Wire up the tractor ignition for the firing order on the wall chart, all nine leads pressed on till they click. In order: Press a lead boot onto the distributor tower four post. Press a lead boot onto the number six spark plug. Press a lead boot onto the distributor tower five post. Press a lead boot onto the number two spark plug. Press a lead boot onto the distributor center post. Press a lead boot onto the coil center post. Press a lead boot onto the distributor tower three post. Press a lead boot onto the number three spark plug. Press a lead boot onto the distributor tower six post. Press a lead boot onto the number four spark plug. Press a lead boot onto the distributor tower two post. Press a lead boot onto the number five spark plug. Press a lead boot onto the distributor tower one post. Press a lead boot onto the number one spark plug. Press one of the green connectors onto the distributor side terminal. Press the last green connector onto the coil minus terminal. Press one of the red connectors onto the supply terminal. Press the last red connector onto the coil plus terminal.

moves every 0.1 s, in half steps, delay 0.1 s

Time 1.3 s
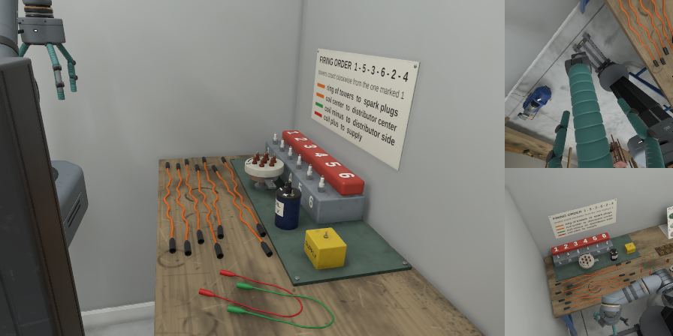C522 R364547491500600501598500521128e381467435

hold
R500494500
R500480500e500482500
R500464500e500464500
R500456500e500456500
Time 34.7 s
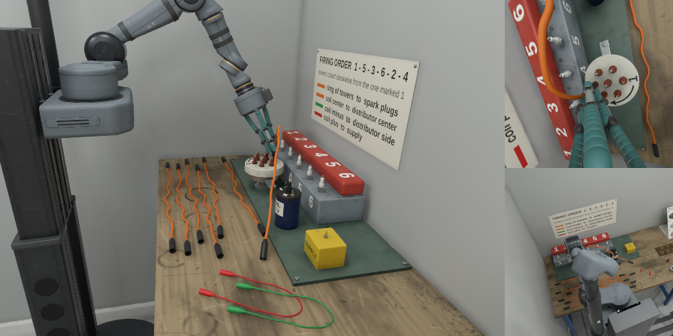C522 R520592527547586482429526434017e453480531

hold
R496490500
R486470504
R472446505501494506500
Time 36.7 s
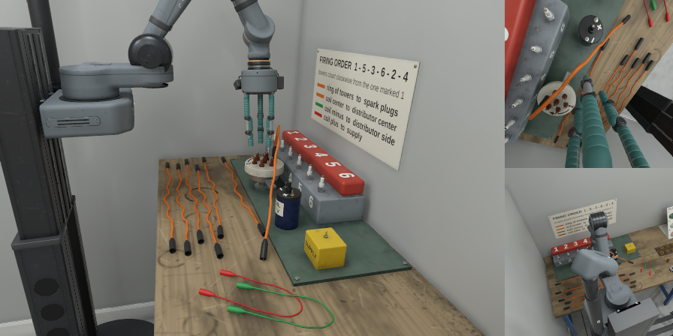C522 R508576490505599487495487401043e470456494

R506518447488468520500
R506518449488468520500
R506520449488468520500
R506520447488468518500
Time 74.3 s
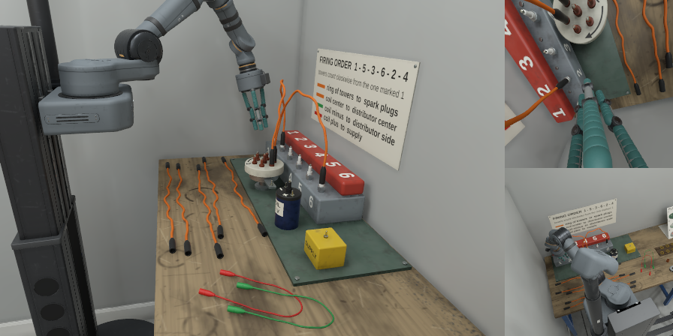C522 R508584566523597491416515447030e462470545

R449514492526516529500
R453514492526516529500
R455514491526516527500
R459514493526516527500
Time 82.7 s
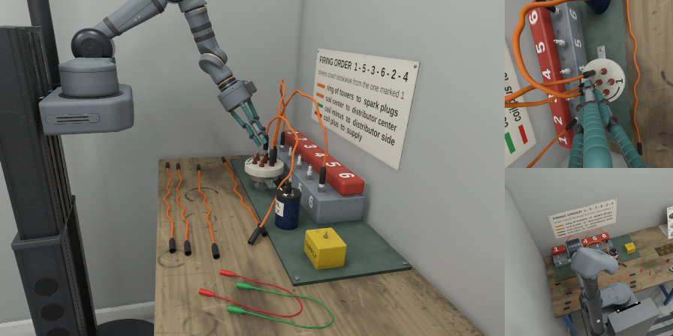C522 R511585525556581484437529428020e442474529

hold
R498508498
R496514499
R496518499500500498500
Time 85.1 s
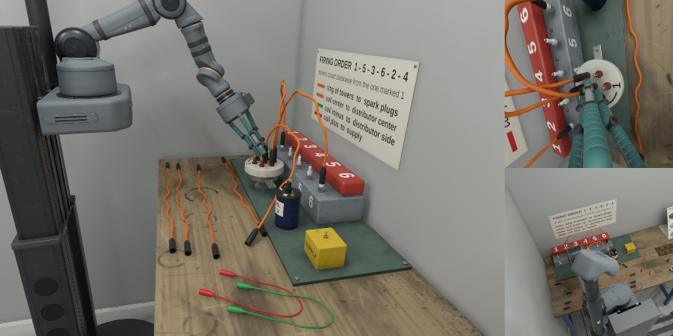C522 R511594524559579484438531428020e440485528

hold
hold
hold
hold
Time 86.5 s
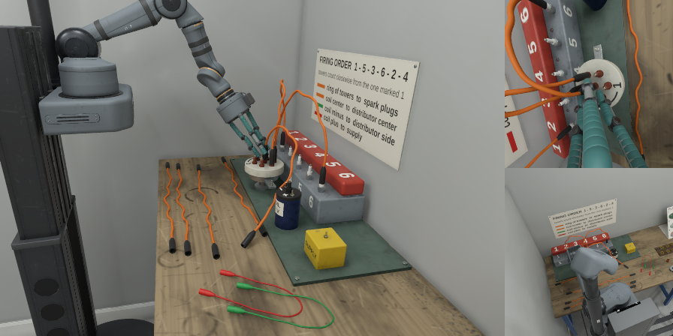C522 R511594525559579483438531428029e439484528

R455446514501498506500
R440432518501496512500
R431426515498494516500
R430428507493492523514
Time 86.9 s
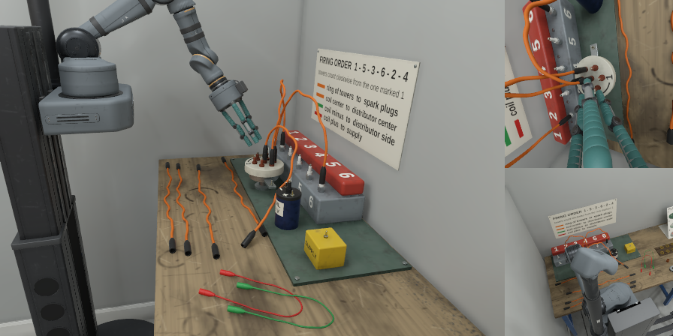C522 R502583527556581485438529427029e432473529

R450448470487492528500
R477472430484492532500
R499494413482492532500
R512506414480490533500
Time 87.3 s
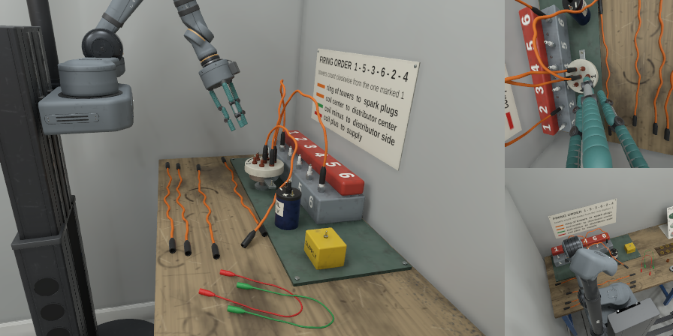C522 R491571522542589481439512422041e432455527

R512510420480490533500
R513512426480488533500
R517514427484482530500
R519516425490478530500
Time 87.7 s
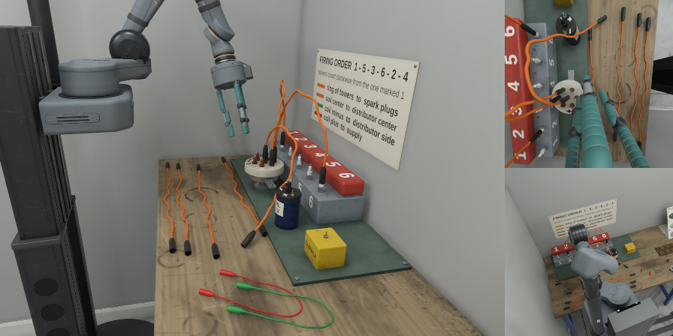C522 R494573505523592470445486418043e449454520

R519516425497476527500
R517516427503474526500
R516516434509470523500
R515516440511470523500
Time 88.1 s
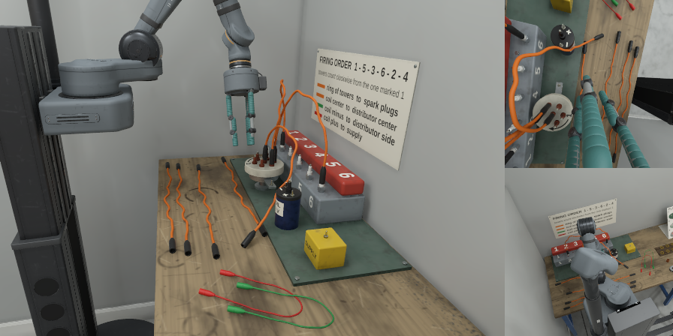C522 R498576489509595469464474411043e462456509

R515518444513470521500
R515518446513470521500
R513520444513470521500
R511522444511470521500
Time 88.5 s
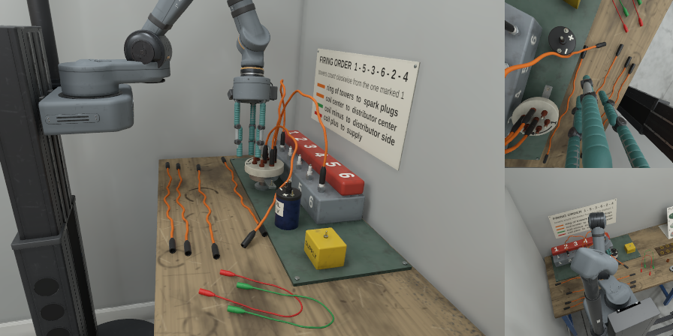C522 R501580476499597477489477403043e473457494

R511526442507470521500
R513530442505468522500
R511536438502468520500
R510544434498466518500
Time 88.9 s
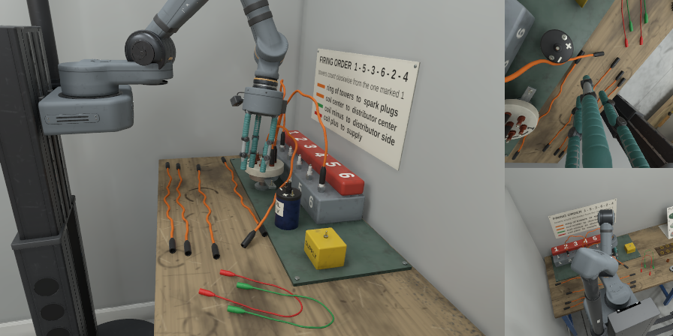C522 R504586464487597481514483402043e483464481

R510552432494466515500
R508558433492468513500
R508560451493476509500
R506558471495486505500
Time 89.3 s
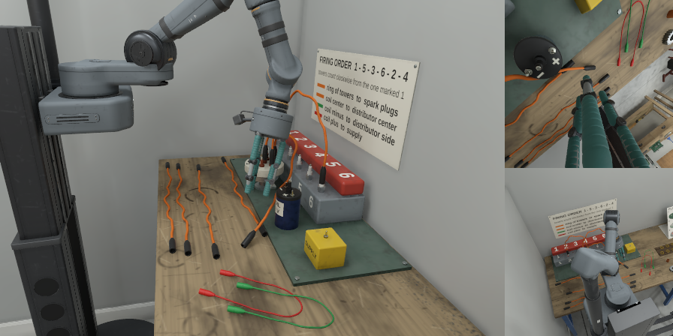C522 R506597449480595475539484409043e494475473

R505546489496492500500
R504534500
R502518504
hold
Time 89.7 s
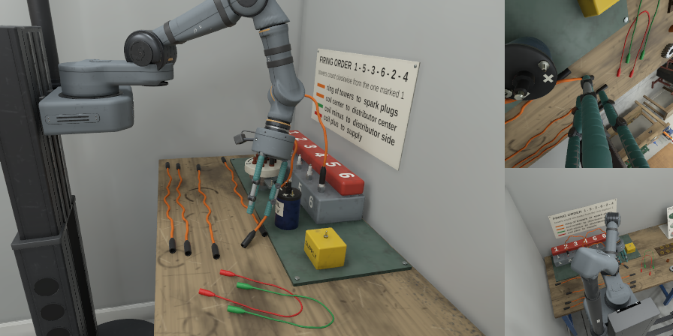C522 R507607445479593471545483413043e499484471

hold
hold
R495514491496500500490
R488528483492502503500
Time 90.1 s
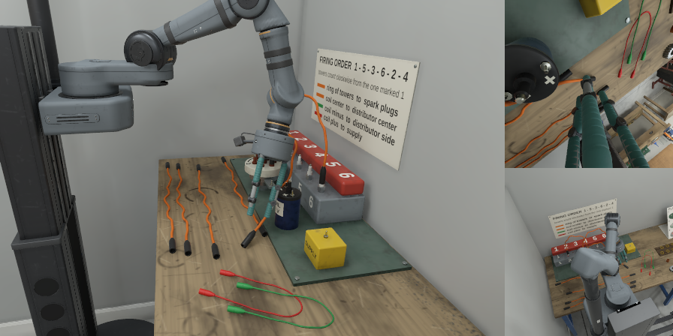C522 R507608446480593471545482413043e499485471

R483538480491502505500
R485540480491502505500
R488540483493500505500
R488538487494500503500
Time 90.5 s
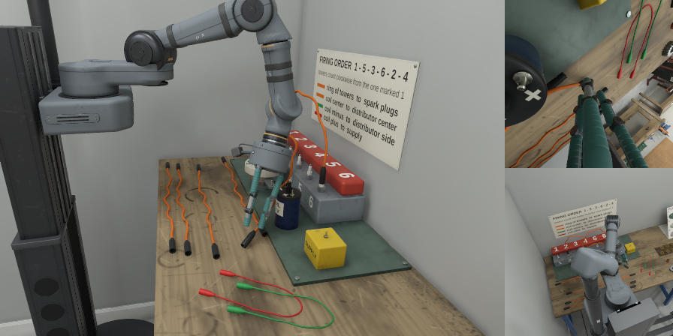C522 R504615442476591466545479413033e502493471

R493530491
R497522494
R500512498
hold
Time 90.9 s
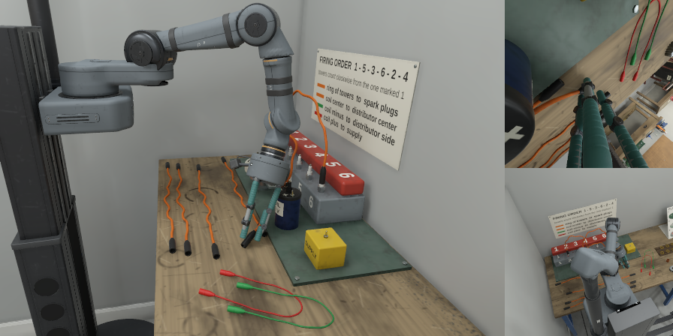C522 R503622439475590463545477414033e504499470

R500500500
R500498500500500500477
hold
R500500500
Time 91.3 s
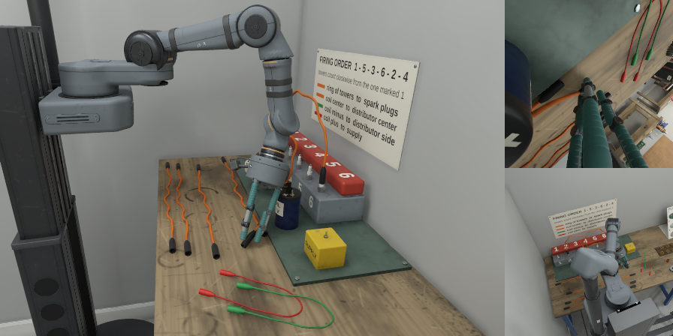C522 R502622439475590463545477414032e504500470

hold
hold
hold
hold
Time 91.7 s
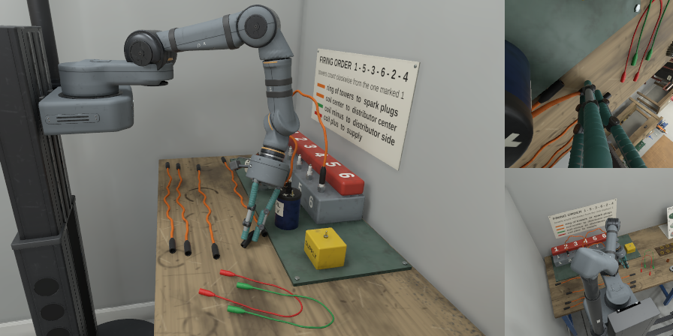C522 R502622439475590463545477414020e504500470

hold
hold
hold
R500480500
R500456500500500498500
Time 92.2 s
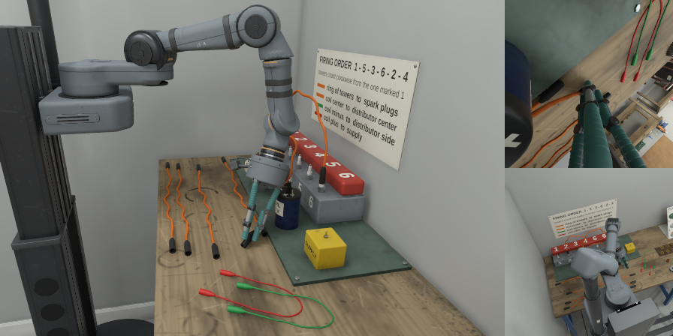C522 R502623439475590463545477414020e504500470

R504434498507500489500
R505424495512500480500
R505426495517500474500
R503438496521500471500
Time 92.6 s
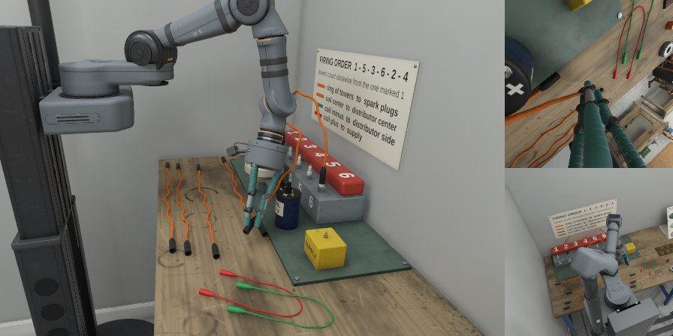C522 R503610439483593467544477413020e498485468

R503450496523500473500
R505458495523500475500
R508464497525498475500
R508468501525498473500
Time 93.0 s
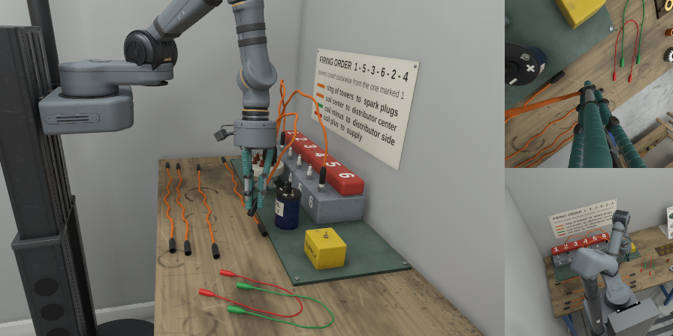C522 R504598438503598482540482410020e485469459

R508468503527498473500
R511470505527498474500
R513472508529498476500
R516472514530500478500
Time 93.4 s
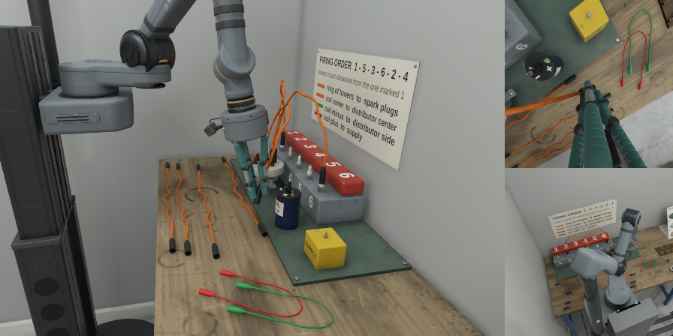C522 R507590439522597500538491408020e476462447

R523468523532500480500
R530466531534498482500
R539468541535496486500
R549470552535496490500
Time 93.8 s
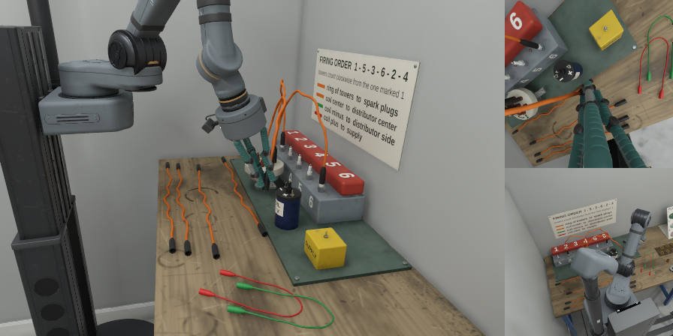C522 R510584442535592518538504408020e470460437

R554474562535496494500
R558480563532496494500
R551500550524496495500
R536522534516496496500
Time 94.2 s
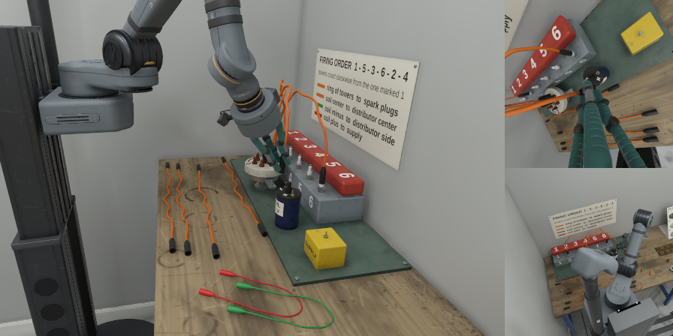C522 R522578456539581543542526413020e474463434

R520532516510498497500
R508530503
R502516498
R500504500
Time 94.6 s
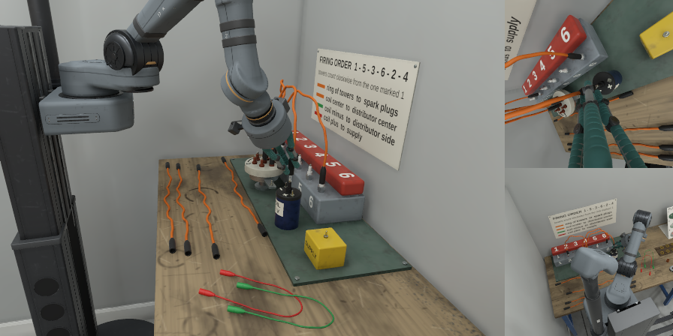C522 R527583460540576551544533416020e481471432

hold
hold
R498506500
R494514499
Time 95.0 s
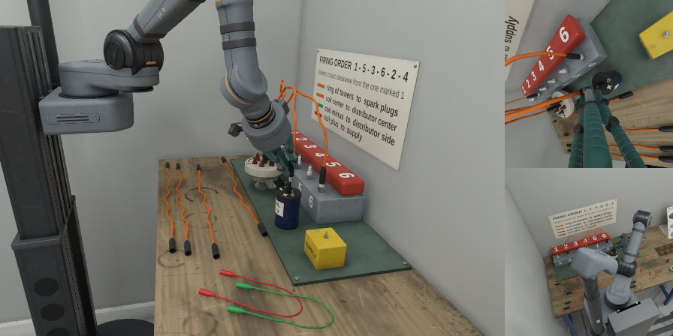C522 R527583460540577550544532416020e481471432

R496520499
R498520500
R502516502
hold
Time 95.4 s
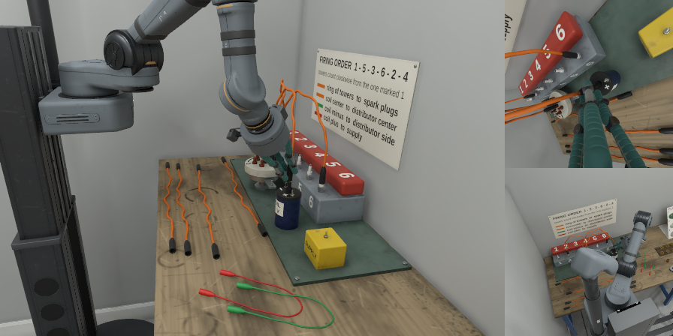C522 R526587460540576551544532416020e483474430

R502506500
R502508500
R502512500
R502514500
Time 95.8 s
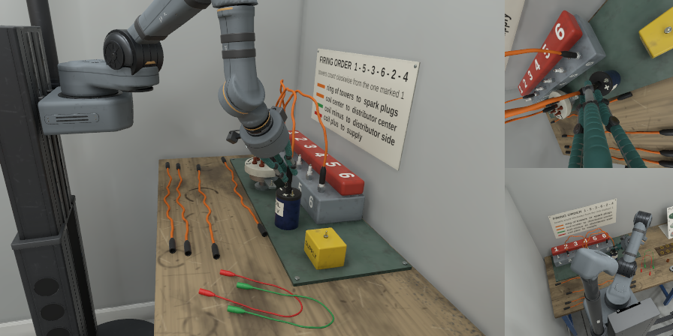C522 R526587461540576551545532416020e483475430

hold
hold
R502506500
R502498500
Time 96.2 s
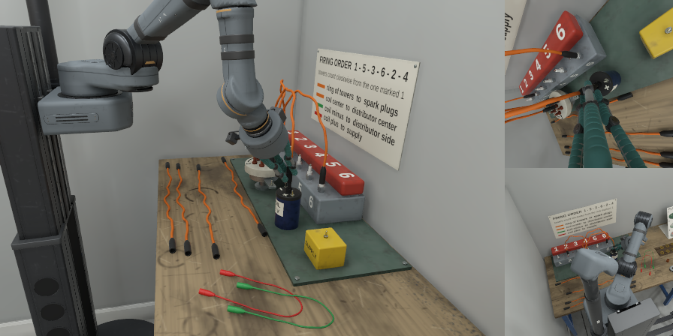C522 R526588460541575552545532417020e484475429

R502490500
R502484500
R500488500
hold
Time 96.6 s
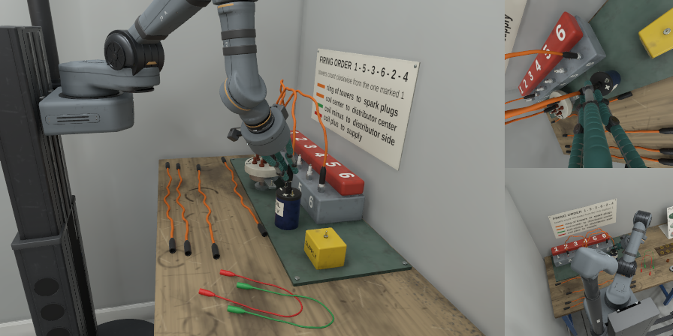C522 R526586460540577550544532416020e482473431

hold
R500500500
hold
R500498500
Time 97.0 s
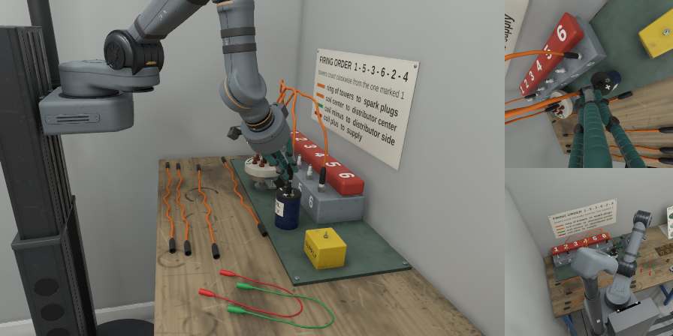C522 R526585460540577550544532416020e482472431

R504500500
R504506500
R502512500
R500514500
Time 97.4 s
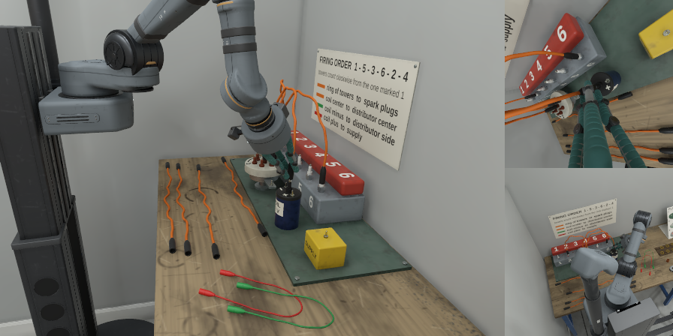C522 R527585460540577550544532416020e482473431

R498514500
R500512500
R500512500
hold
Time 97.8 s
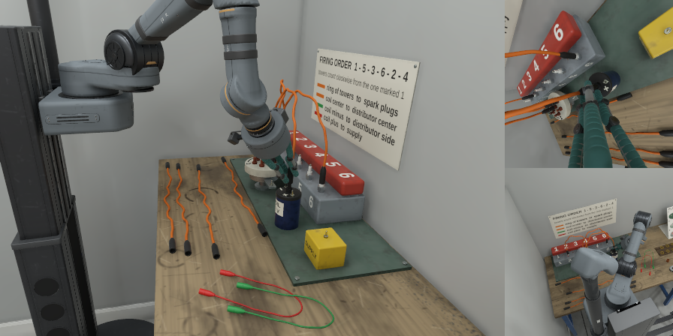C522 R527589460540576551544532416020e484475430

R500504500
hold
hold
R500512502
R500520502
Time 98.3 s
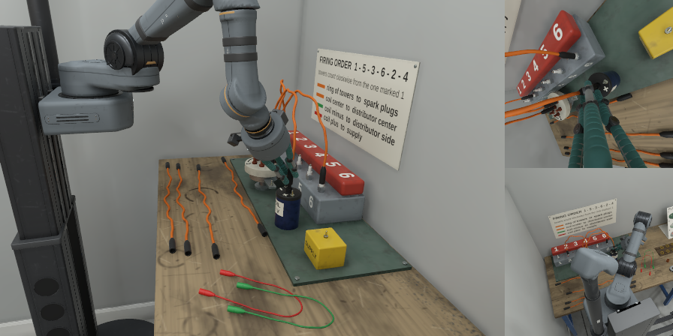C522 R527589460540576551544532416020e484476430

R502524504
R505526505
R503530506
R501536506
